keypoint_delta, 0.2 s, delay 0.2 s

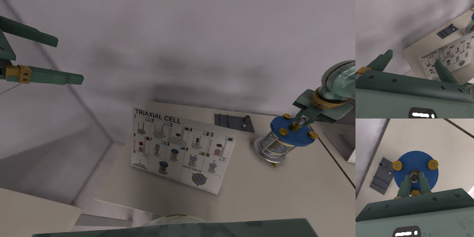R 484 341 306, 30 94 18, 54 -1 -84, 23. L -245 99 263, 42 57 71, 62 39 -68, 110. Base. Camera 1445, 0 73 68, 100 0 0

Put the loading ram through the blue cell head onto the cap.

R501501500492501513508501488 L500500500 B500500500
